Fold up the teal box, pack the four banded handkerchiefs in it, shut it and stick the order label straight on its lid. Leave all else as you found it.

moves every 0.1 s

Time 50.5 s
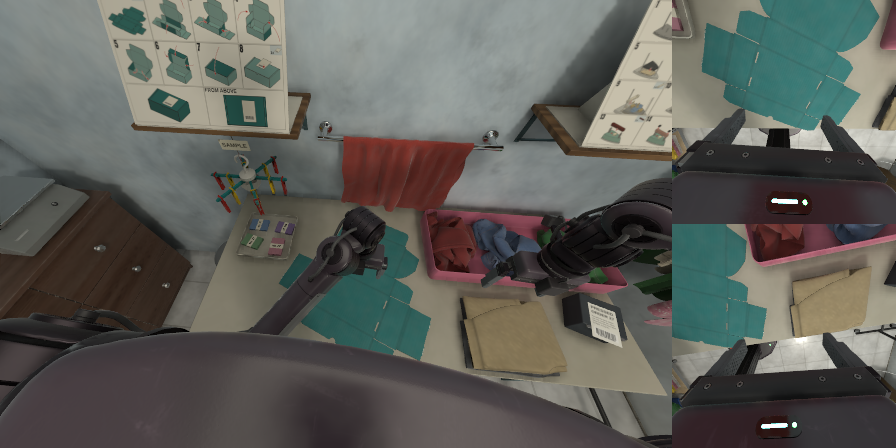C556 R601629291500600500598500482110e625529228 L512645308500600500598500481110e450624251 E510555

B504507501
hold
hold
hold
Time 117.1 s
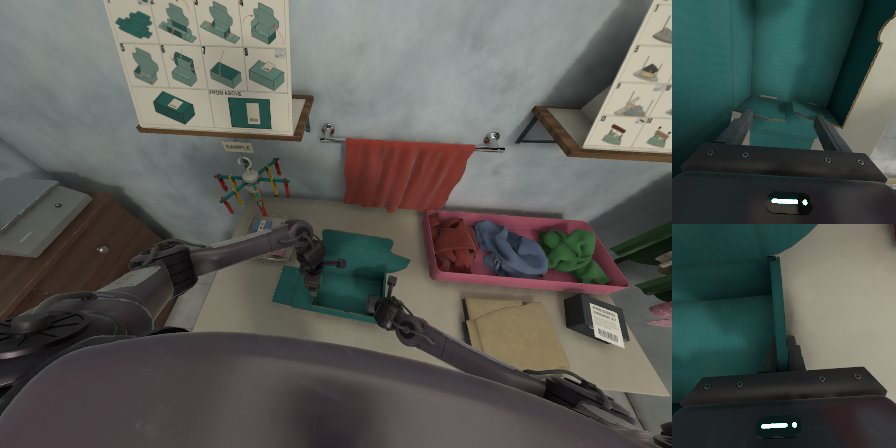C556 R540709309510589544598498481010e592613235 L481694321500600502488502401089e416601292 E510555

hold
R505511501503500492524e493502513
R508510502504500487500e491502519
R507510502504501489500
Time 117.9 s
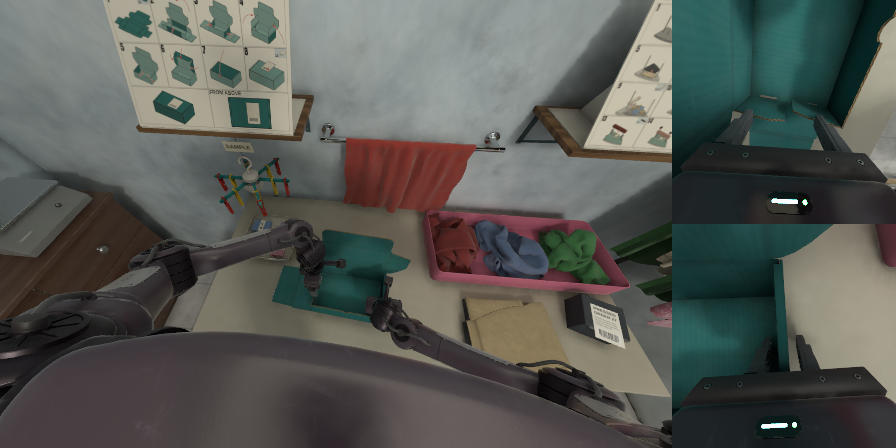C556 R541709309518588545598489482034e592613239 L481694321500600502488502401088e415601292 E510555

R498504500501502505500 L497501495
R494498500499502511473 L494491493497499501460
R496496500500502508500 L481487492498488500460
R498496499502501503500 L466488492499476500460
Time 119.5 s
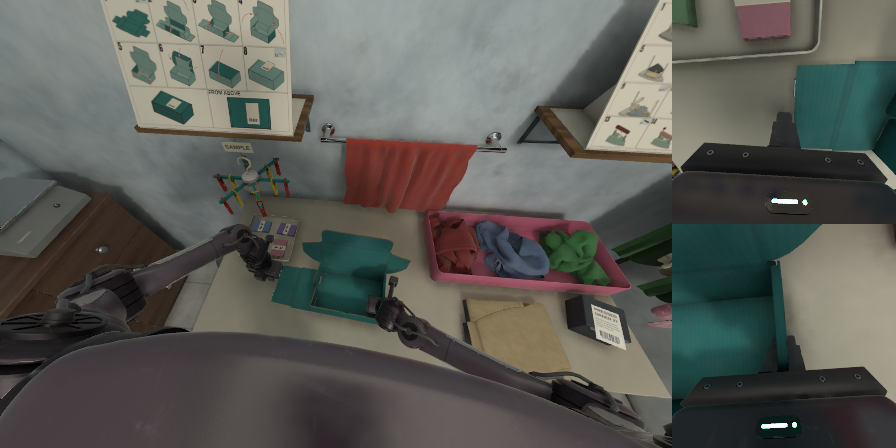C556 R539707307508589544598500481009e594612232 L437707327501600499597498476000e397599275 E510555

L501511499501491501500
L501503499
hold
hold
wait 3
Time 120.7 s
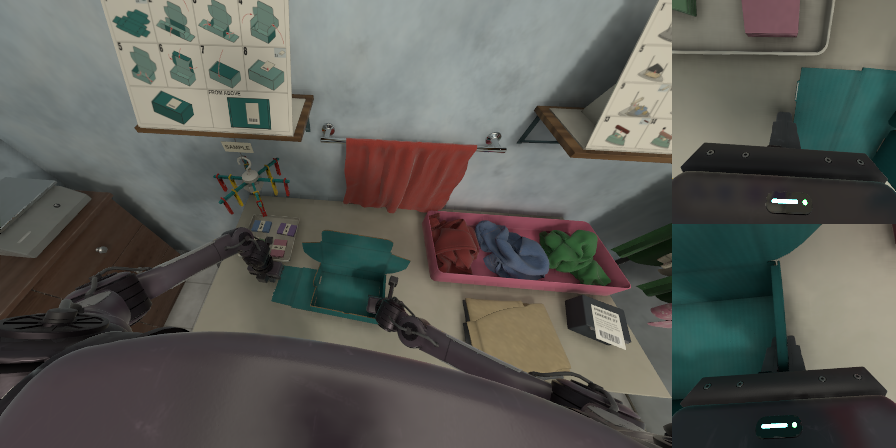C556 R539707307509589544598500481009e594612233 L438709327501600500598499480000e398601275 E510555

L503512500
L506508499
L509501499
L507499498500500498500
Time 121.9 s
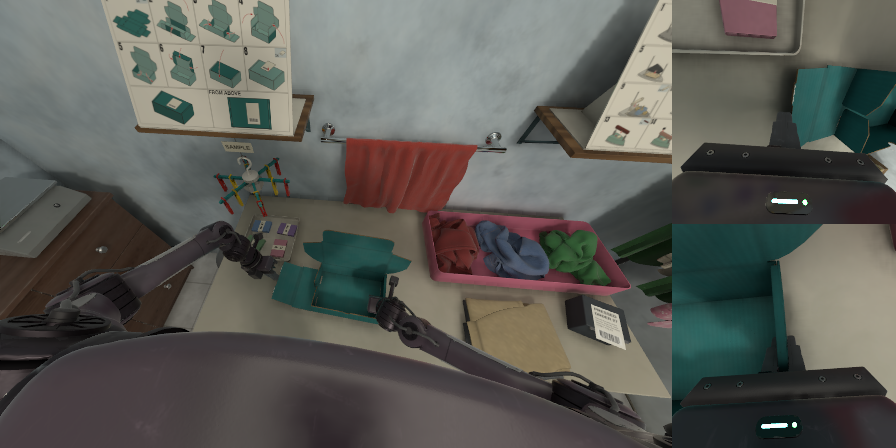C556 R540707307509590544598499480009e595612233 L443702327539592492590460482000e395598274 E510555

L522487495
L525494494e502502501
L527501493
L523509494
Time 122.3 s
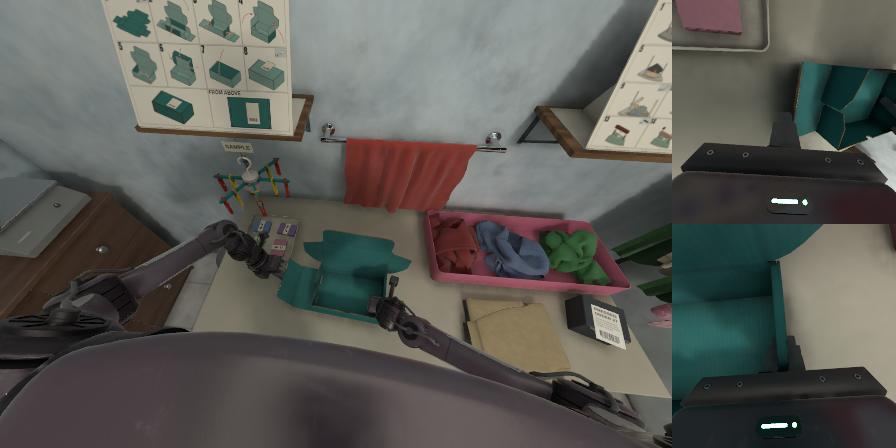C556 R540707307509590544598499480009e594612233 L452698325542590491588457482000e395599273 E510555

L518513495500500500510
L514517496500500500509
L513517496500500500520
L515510494
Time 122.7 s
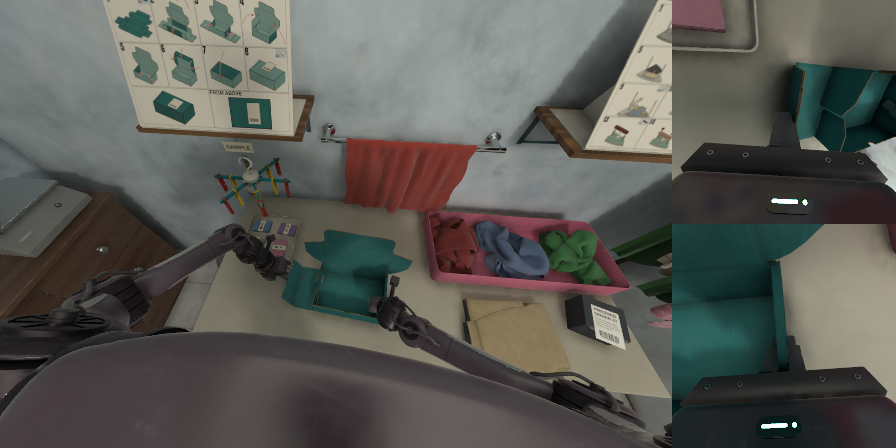C556 R541708308510589544598499480009e595612234 L456702326542590493589457482000e399601275 E510555

L517499493499501500534
L517491494
L512482498501499500533
L512484496503498498500
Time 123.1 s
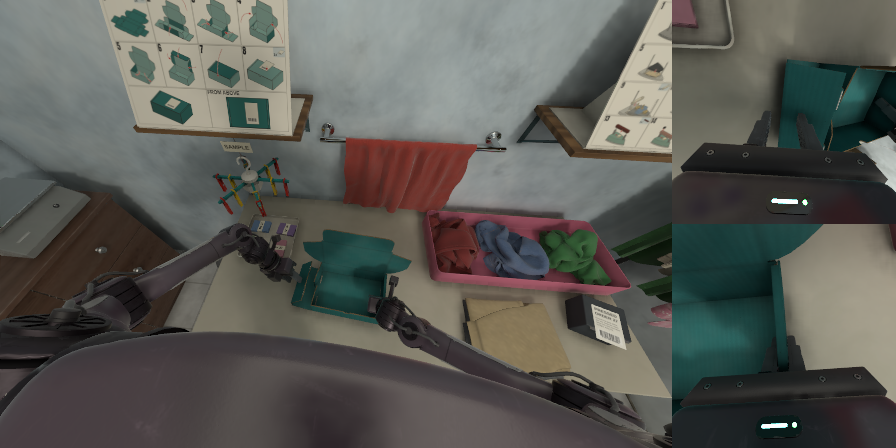C556 R540707307509590543598500480009e594612232 L461699323542590492589457482044e398601273 E510555

L513487496505497497516
L514492496507496495500
L515495496509496494504
L516498496510495494500
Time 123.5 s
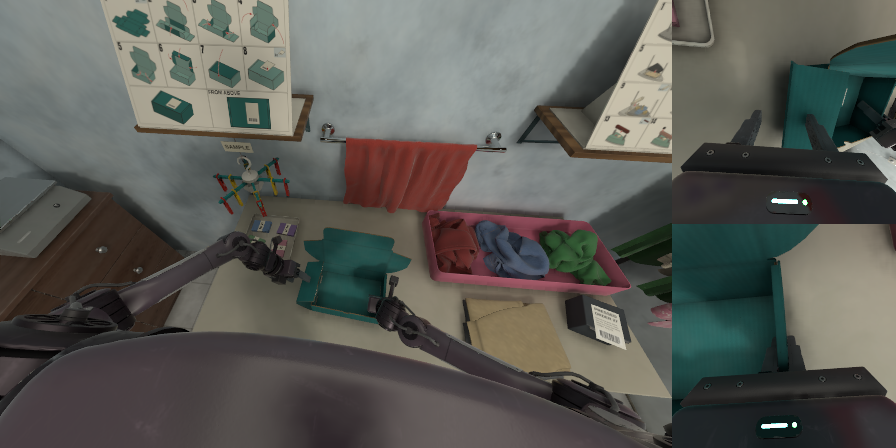C556 R540707307509590544598500480009e594612233 L467695322548587503586453482063e394601266 E510555

L518499496511494494500
L519500495511493495500
L519499494511493497491
L520499495511494499500
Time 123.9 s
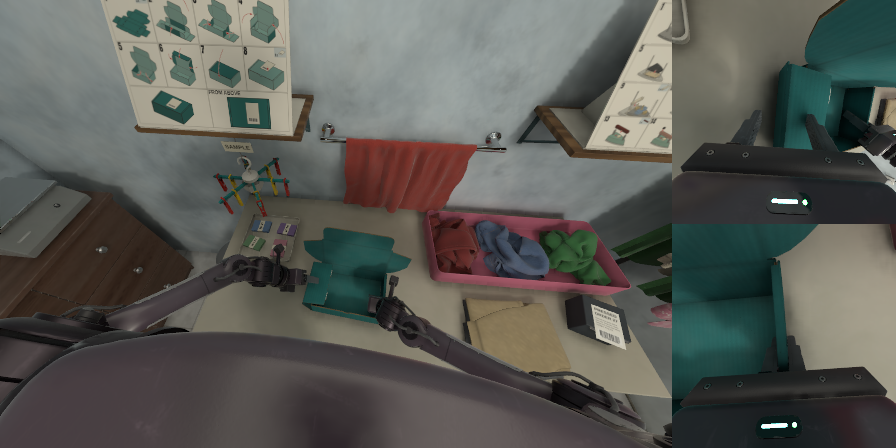C556 R540707307509590544598500480009e594612233 L474694321554582519584449483064e392602257 E510555

L520499495509495502482
L518500495508497507500
L514501496507498511500
L509505497505499515500
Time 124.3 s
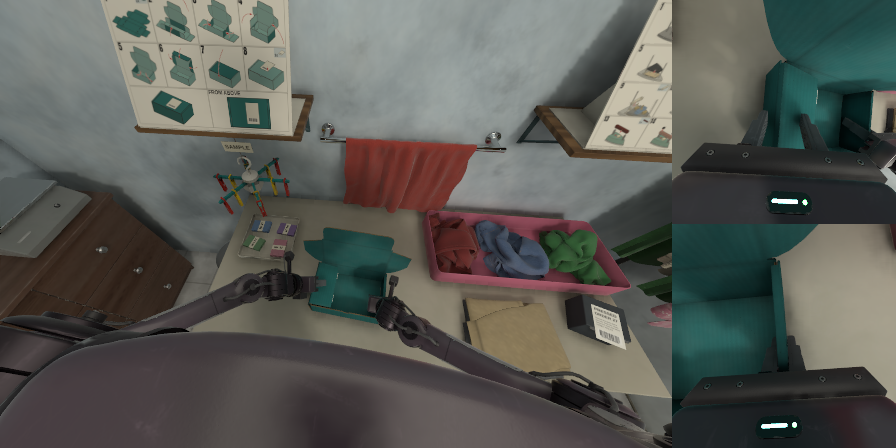C556 R540707307509590544598500480009e594612233 L482694319548581534588456482046e395606253 E510555

L504509499504500518497e514511507
L501514499504500518500e517511509
L499519500504500518495e520512509
L498522499503500518500e522513511
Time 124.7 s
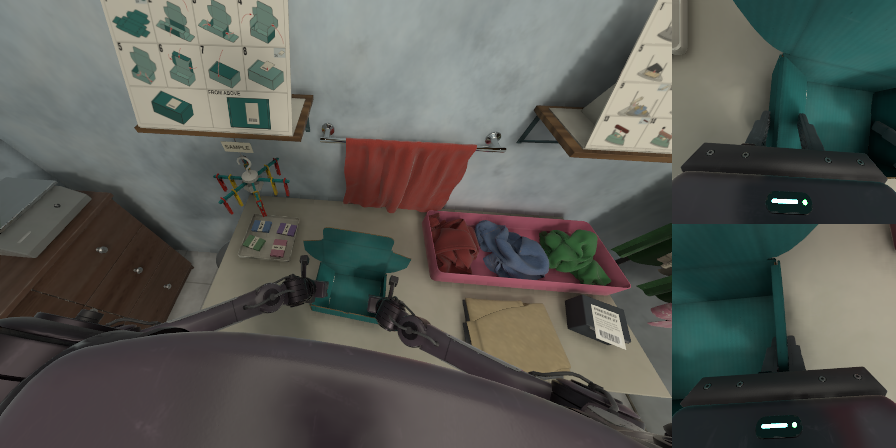C556 R540707307509590544598500480009e594612233 L484698319526588540596480480039e401611255 E510555

L499522499503500516491
L498518500502500509500
L499514499500500502490
L497507500
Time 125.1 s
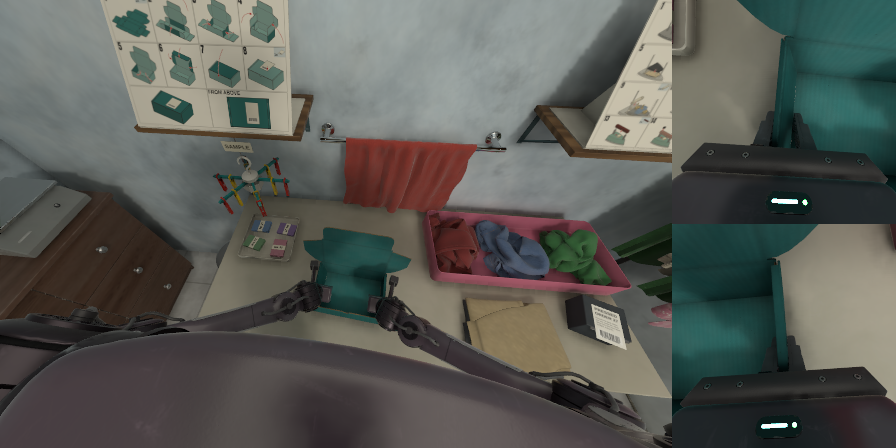C556 R540707307509590544598500480009e594612233 L483706319509590543598500480026e408614259 E510555

L498502499500501499490
L497499499500501499490
L497497500
L497495500
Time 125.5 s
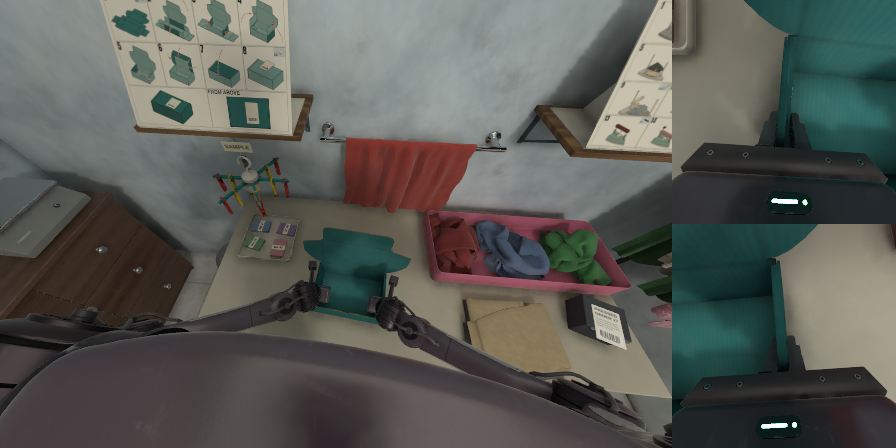C556 R539707307509590544598500480009e594612233 L481706319510590543598499480017e406613258 E510555

L497495500500500500494
L498497500
L499498500
hold
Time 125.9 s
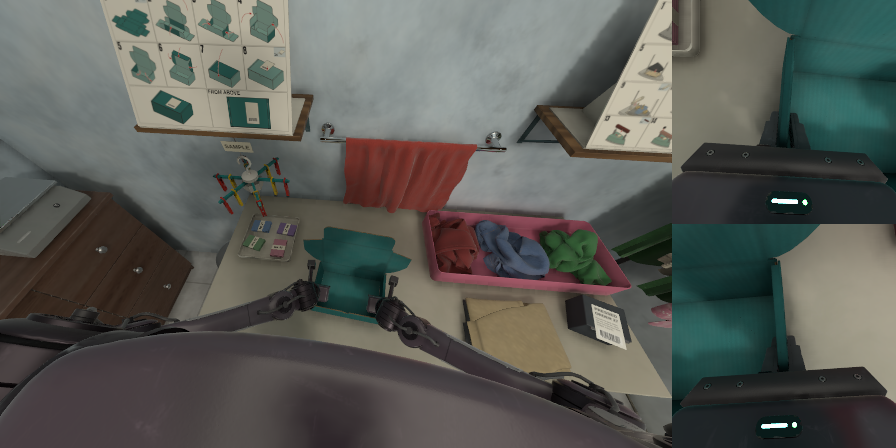C556 R539707307508590544598501480009e594612233 L481705319510590543598499480015e406613258 E510555

L499499500500500500493
hold
hold
hold
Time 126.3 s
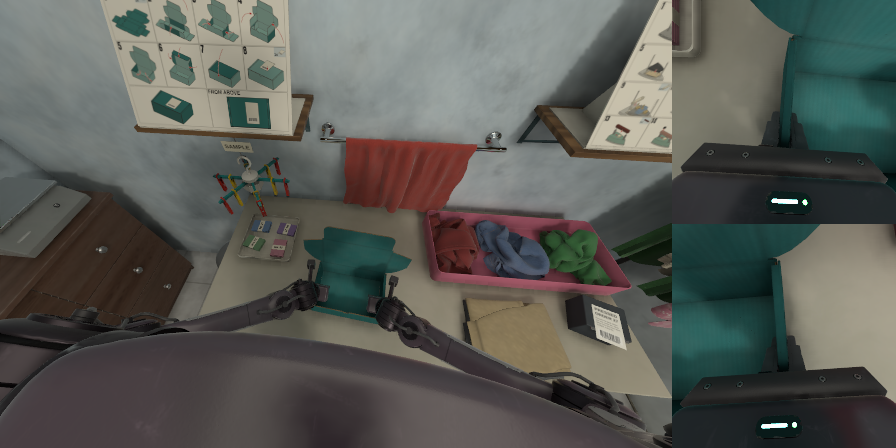C556 R539707307508590544598501480009e594612233 L481705319509590542598499479011e406613258 E510555

L500499499500500500495
hold
L501499499500500499504
hold
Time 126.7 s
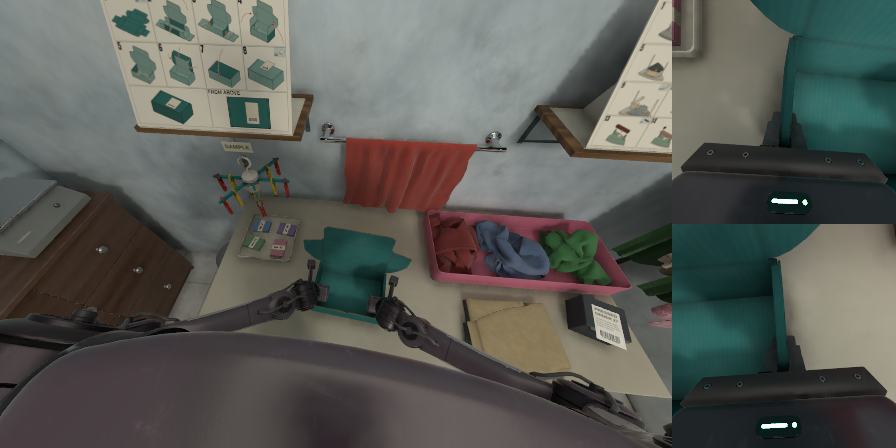C556 R539707307508590544598501480009e594612233 L480705319509590543598500480010e406613258 E510555

hold
hold
hold
L501503501
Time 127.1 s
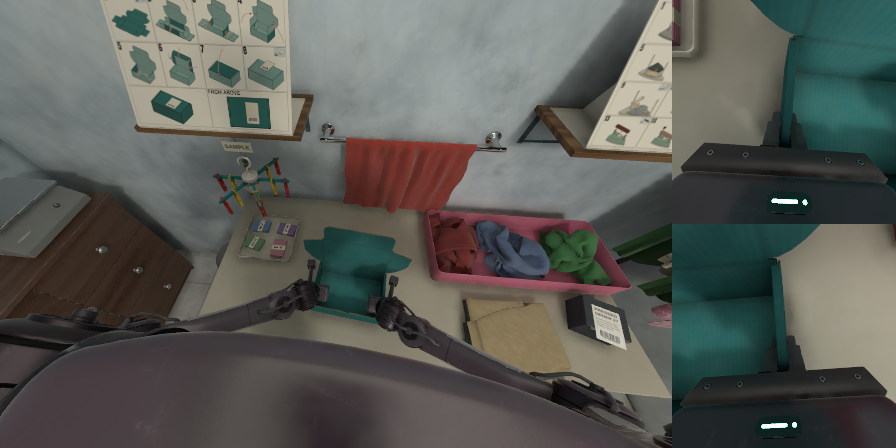C556 R539707307508590544598501480009e594612233 L481705319509590543598500480010e406613258 E510555

L501507503500501499500
L500507502500501499500
L499507500
L499510500
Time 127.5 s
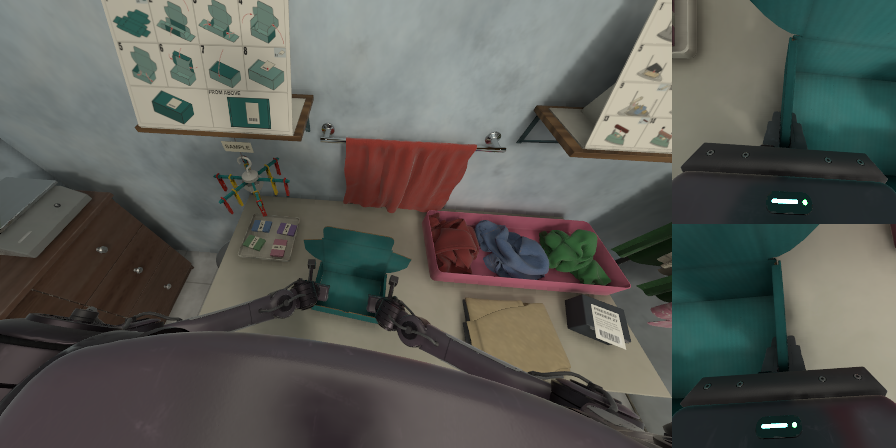C556 R539707308509590544598500480009e594612233 L481707321510590543598499479010e407613259 E510555

L499513500
L498515500501500501500
L497516501502500503500
L497515501502500502500
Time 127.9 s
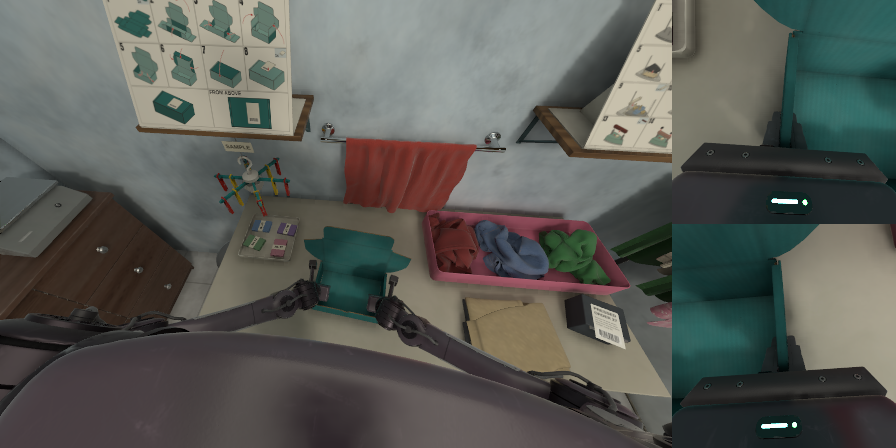C556 R540707308509590544598500480009e594612234 L481709321508590543598501478010e408614260 E510555

hold
hold
L498515501503500502507
L498517501503500503500
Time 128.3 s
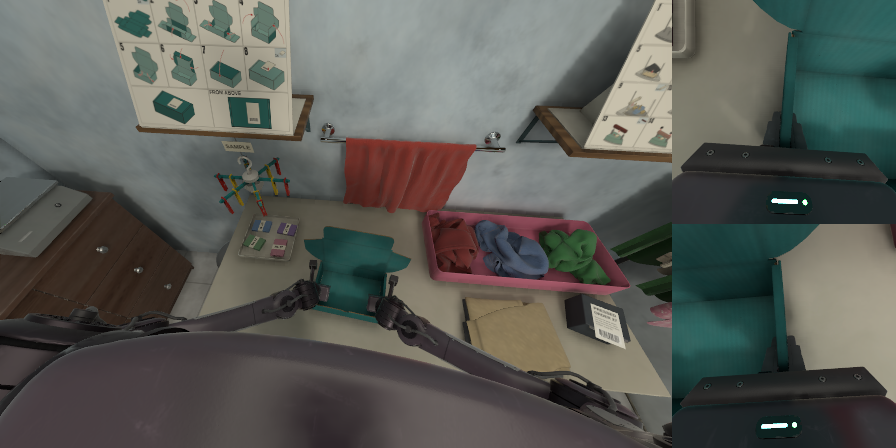C556 R540707308509590544598500480009e594612234 L481709322508590543598501478009e408614260 E510555

hold
hold
hold
hold
hold
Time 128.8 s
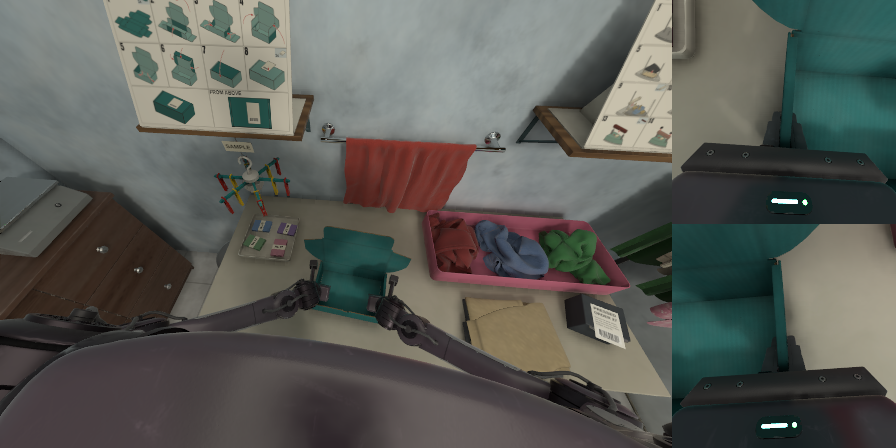C556 R540707309509590544598500480009e594612234 L481709322508590543597502478010e409614261 E510555

L495515503506500506524
L493513505508500509500
L494513505507500507500
hold
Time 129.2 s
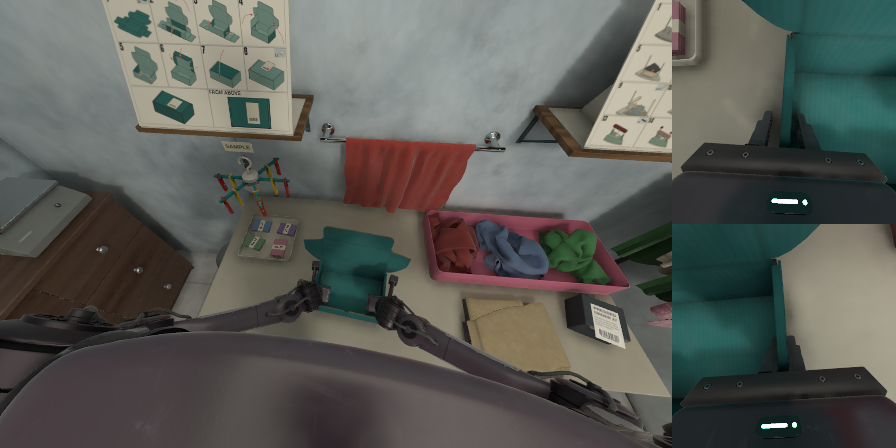C556 R539707308509590544598500480009e593612234 L480709322502588547597509477034e410614262 E510555

hold
hold
hold
L499498502502499496500
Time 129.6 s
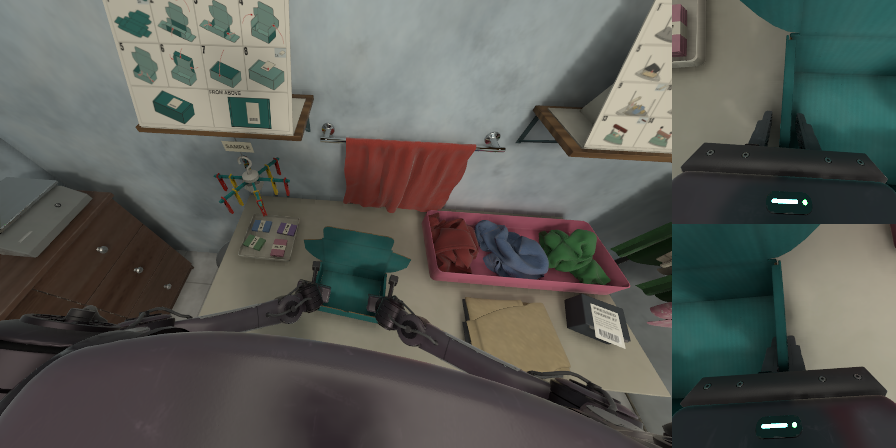C556 R540707308509590544598500480009e594612234 L480709322502588547597511477034e410614262 E510555

L501481500500499492500
L503466499500499492500e479488495
L502459497500500495500
L501459496500500497500
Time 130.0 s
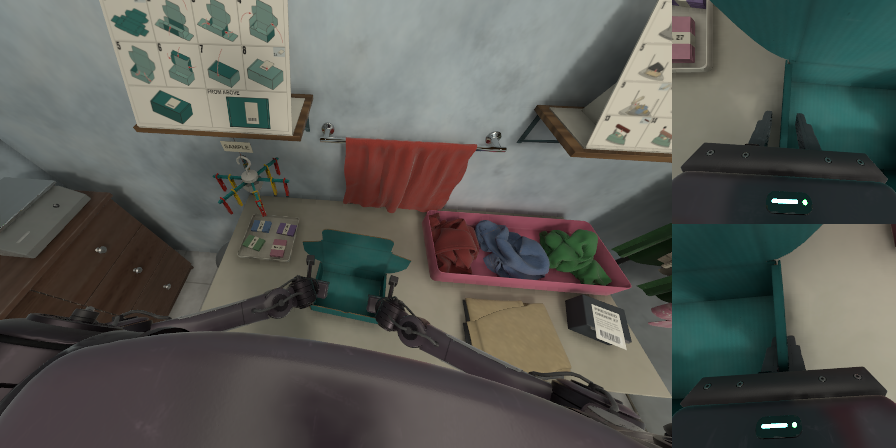C556 R539707307509590544598500480009e594612233 L481698321510589546598501478034e402610258 E510555

R502501498 L498462496500498499534
R514501494 L485473498501489500500
R529501490 L471483499501478501500
R536501488 L465488499501473501500
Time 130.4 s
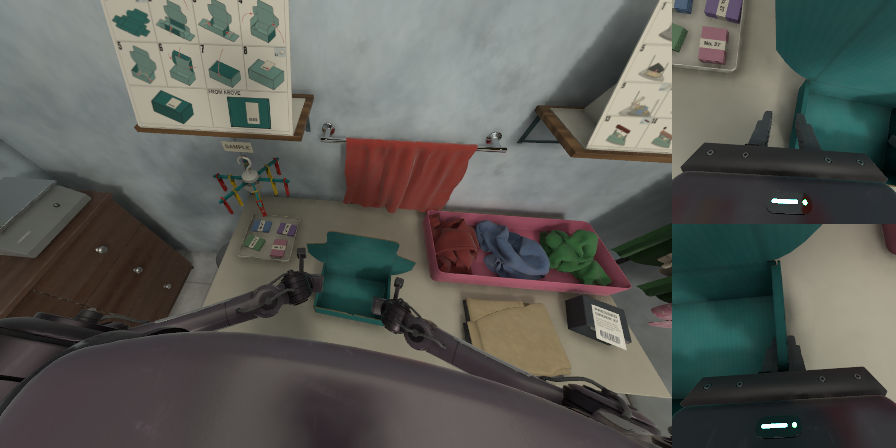C556 R545707305509590544598500480009e598610230 L475684320503588547600499495034e397607255 E510555

R537501488 L465489499501473501500
R536501489e519484491 L466489499501473501500
R535501489e519483493 L465489499501473501500
R536501489 L464488500501473500500
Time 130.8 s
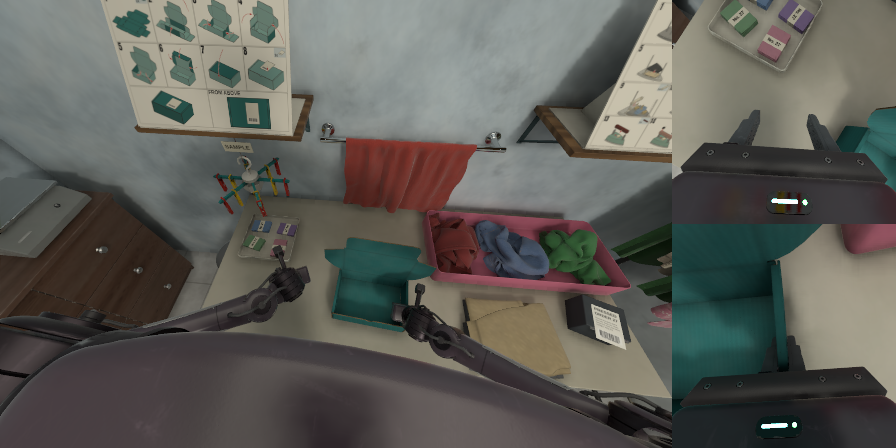C556 R560707300508590544598500481009e606603226 L459679320483588545594500535068e393605253 E510555

R537501489 L464488500501473500500
R536501488 L465488498501473501500
R534501488 L465488499501473501500
R528501491 L465488499501473501500
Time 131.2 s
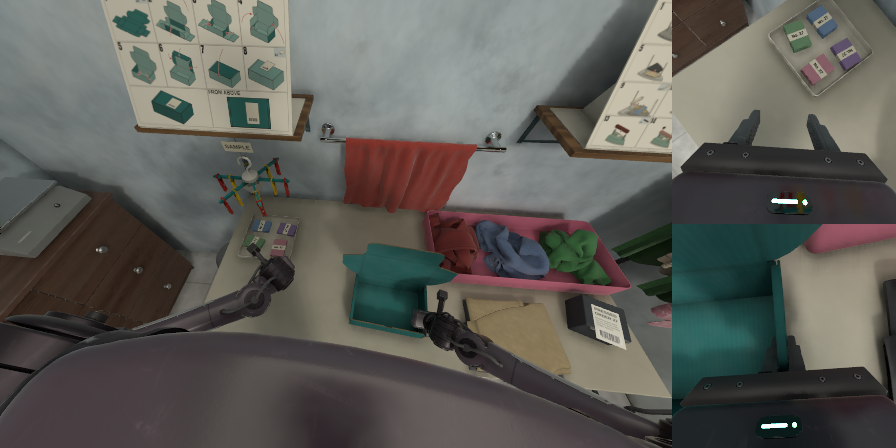C556 R573707296508590544598500481009e613596221 L445674320468587537575499566068e392604251 E510555

R520501494 L467489499500475501500
R511501497 L474491500500481501500
R504501499500500500521 L484495499500488501500
L492497499501494501500
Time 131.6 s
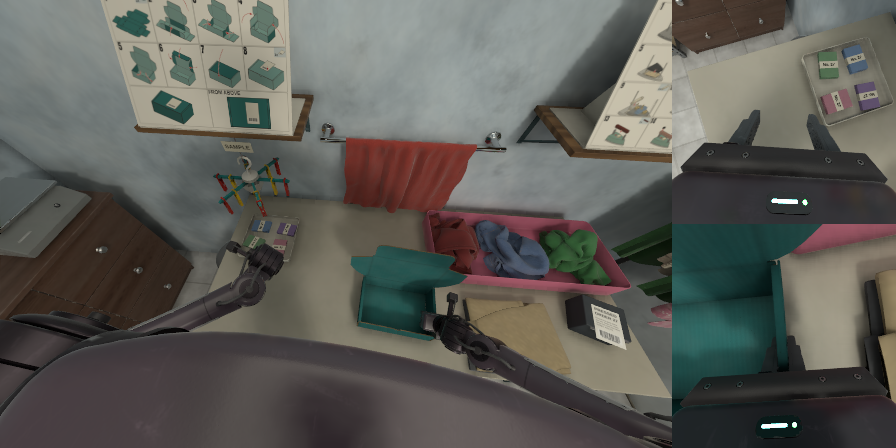C556 R580707294508590544598500481009e614594220 L432670320457587524548499588068e392604249 E510555

hold
L500500500500500500500
hold
hold
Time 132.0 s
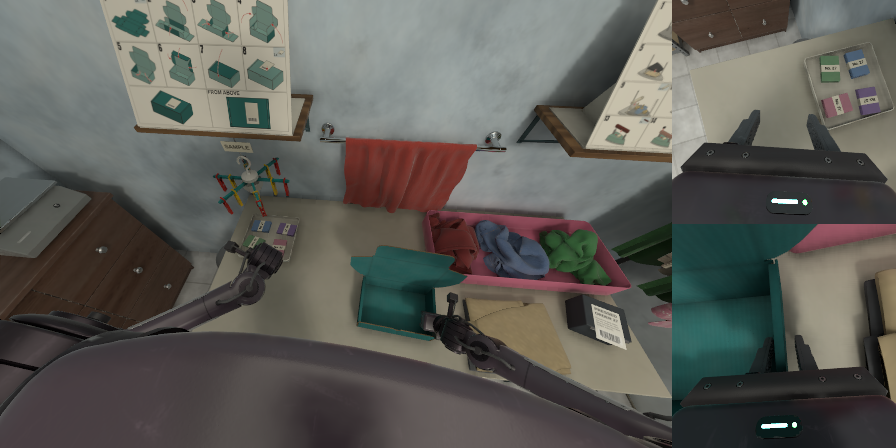C556 R580708294508590544598500481030e614594220 L431670320456587524546499589068e392604249 E510555

R500495499
R500478498 L500499499
R500461498499498499500
R499461497497489498500
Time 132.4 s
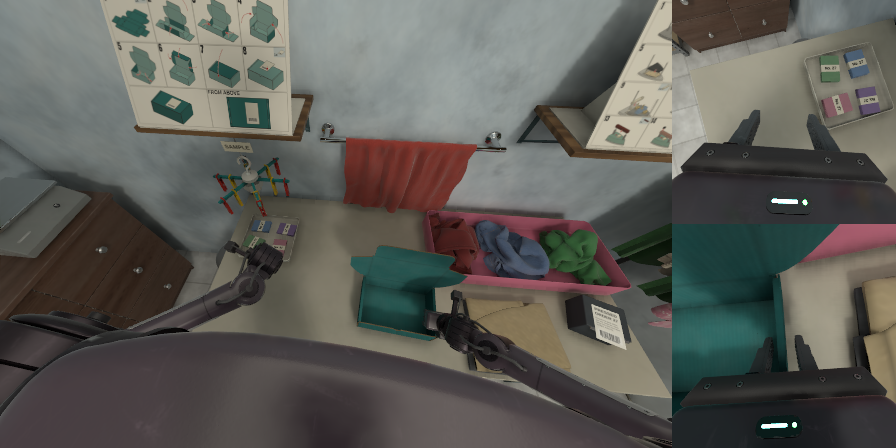C556 R580701294508590543598500481030e618588218 L432669320456587524547499588068e392604249 E510555

R498470495495480497500
R498476493493475495500
R497478492492473495500
R496478492492472495500
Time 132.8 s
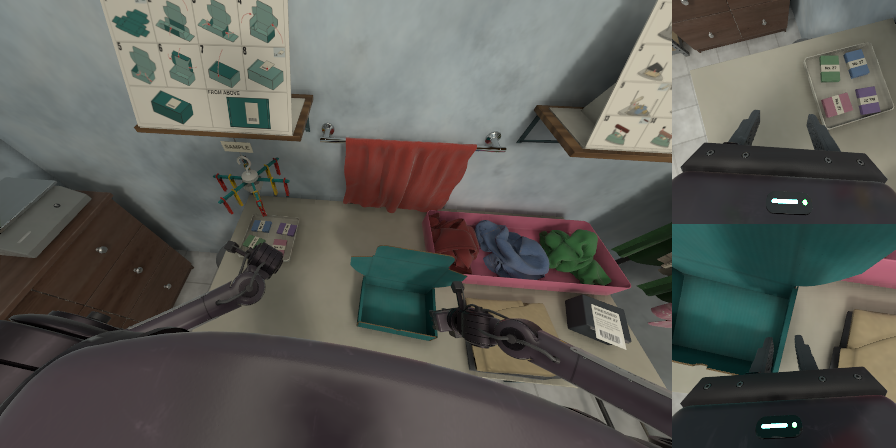C556 R579688292501593537599494512030e623578219 L431669320456587524547499588068e392604250 E510555

R496478492493473495500
R495479492493473495500
R493479493492473495500
R493478493492473495500
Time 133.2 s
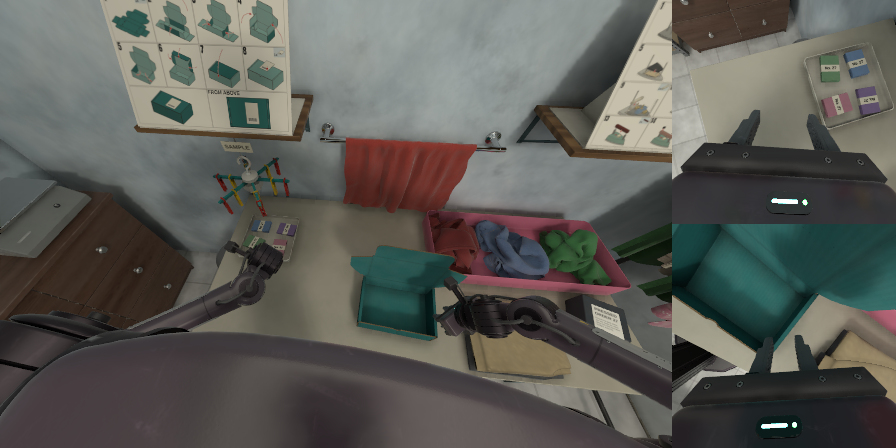C556 R578679288495597526585490552030e625573221 L432669320456587524547499588068e392604250 E510555

R493479492492473495500e501498513
R493479492492473495500
R494479492492473495500
R493479492492473495500
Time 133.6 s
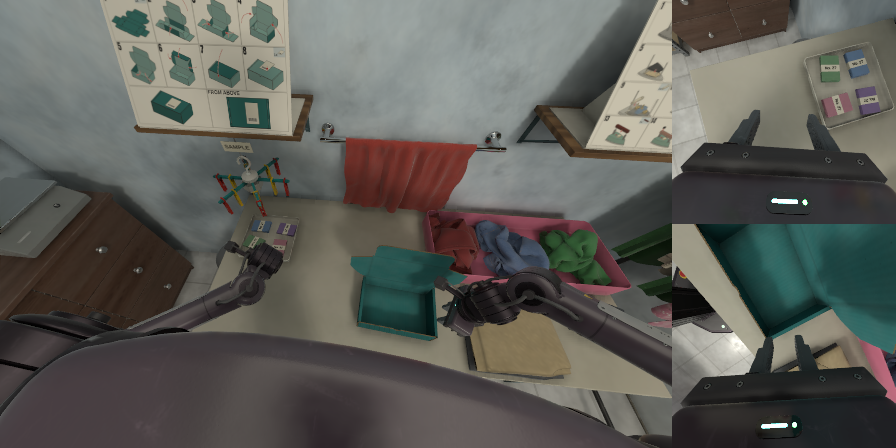C556 R575668285495599510551494586030e625573226 L432669320456587524547499588068e392604249 E510555

R493479493493474495500
R495484494494480496500
R497491496496488498500
R498496498498494499500e500499508
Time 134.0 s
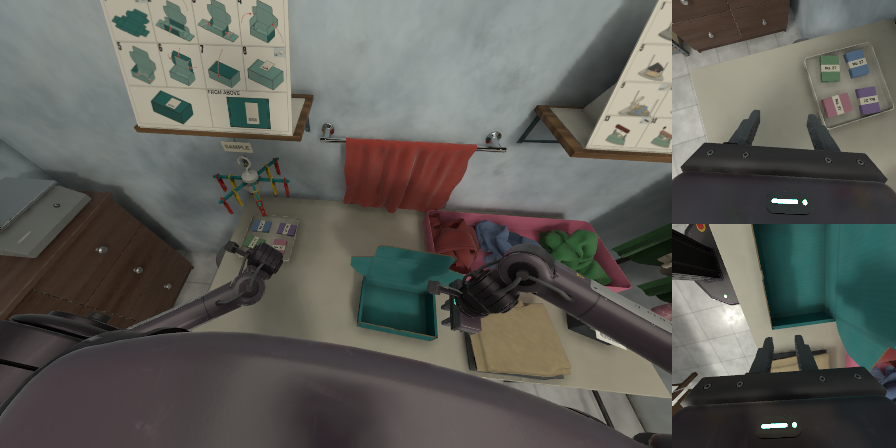C556 R573661283499600500523500597030e624575232 L432670320456587524547499588068e392604249 E510555

hold
hold
R500500498
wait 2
R500499498
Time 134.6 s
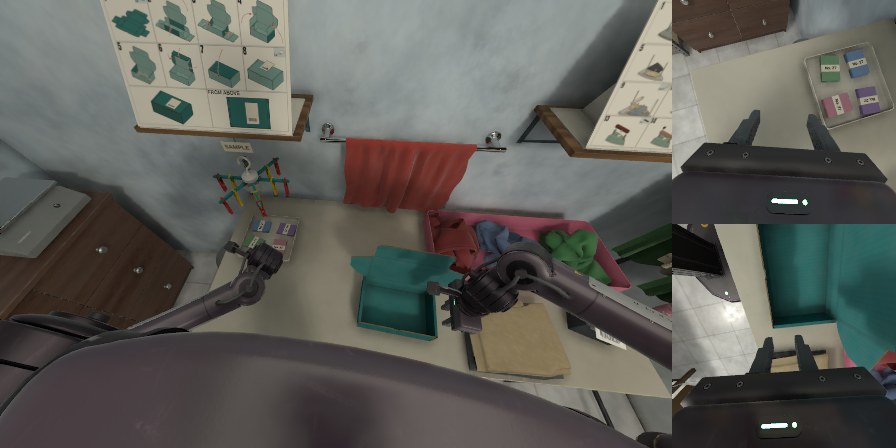C556 R572661283499600500521500598030e624574233 L431670320456587524547499588068e392604249 E510555

R500499497 L499500499
hold
hold
hold
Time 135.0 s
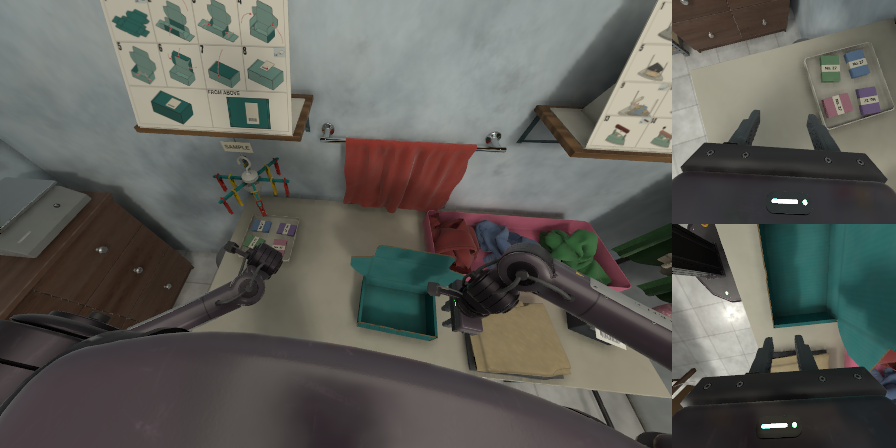C556 R572661282499600500521500598030e624574233 L431670320456587524547499588068e392604249 E510555

B499502497
B498509487
B496519473
B494529460
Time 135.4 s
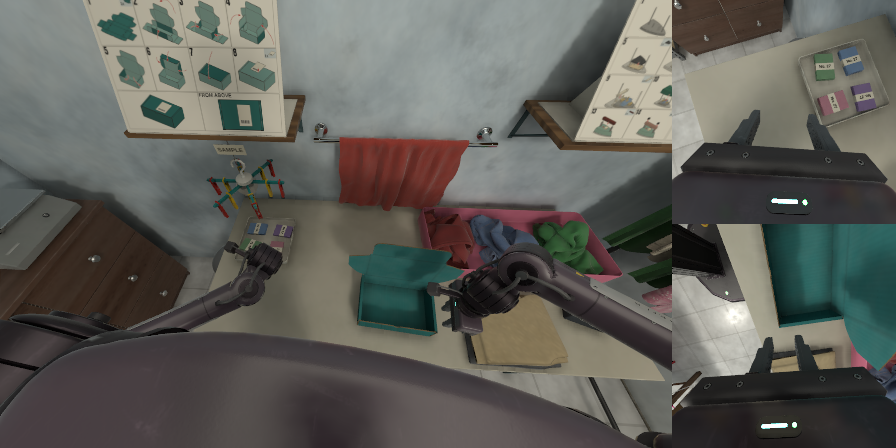C556 R572661282499600500521500598030e622574232 L431669320456586524547499588068e390604249 E510555

R495498498 B492537449
B491543440
L498500499 B491548432
B491552428
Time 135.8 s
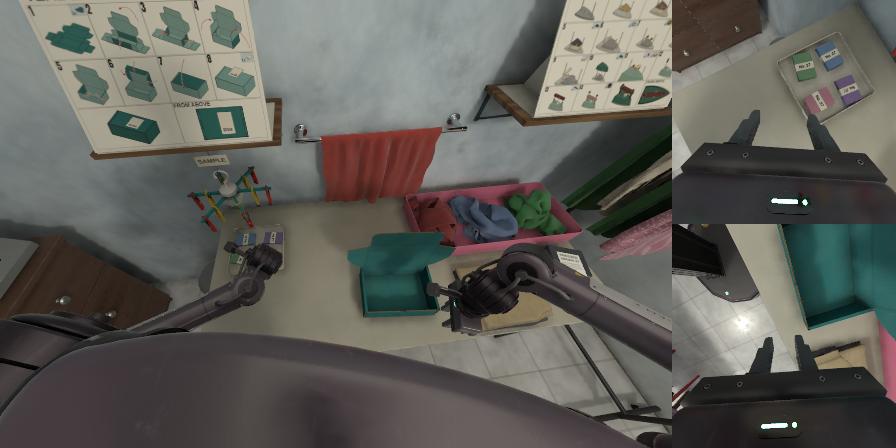C556 R572661282499600500521500598030e624574233 L431670320456587524547499588068e392604249 E510555

B490553426
B490551427
B491548432
B492544439
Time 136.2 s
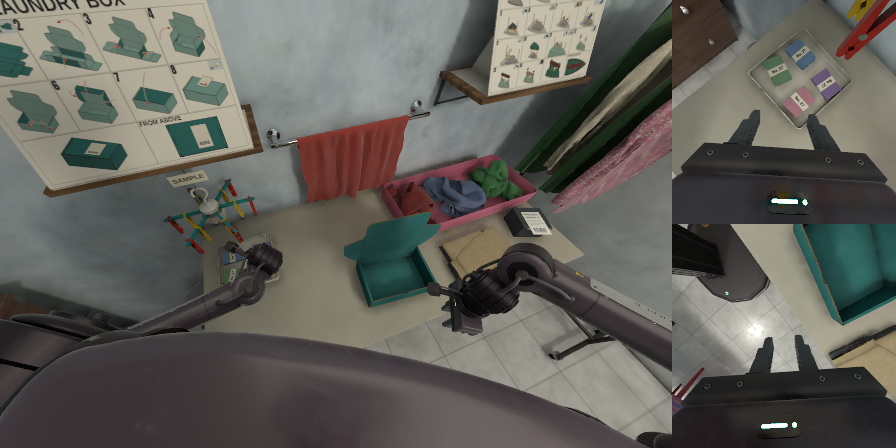C556 R573661282499600500521500598030e627574236 L432670320456587524547499588068e394604248 E510555

R501500500 B493538447
B494529458
B496520471
B498510484
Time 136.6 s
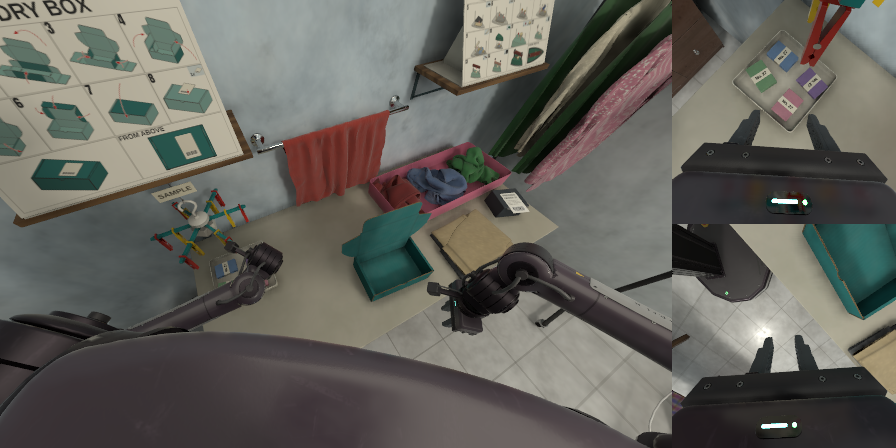C556 R573661282500600500521500598030e626574234 L432670320456587524547499588068e394604249 E510555

hold
hold
hold
hold
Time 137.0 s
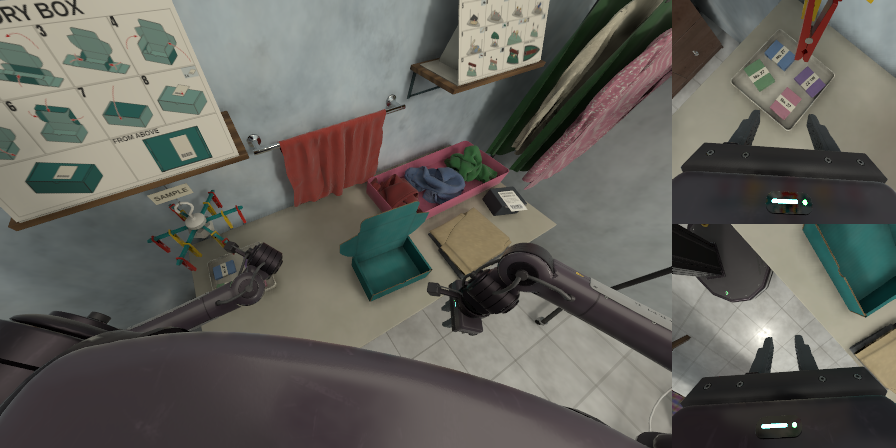C556 R572661282499600500521500598030e623574232 L431670320456587524547499588068e391604249 E510555

hold
hold
hold
hold
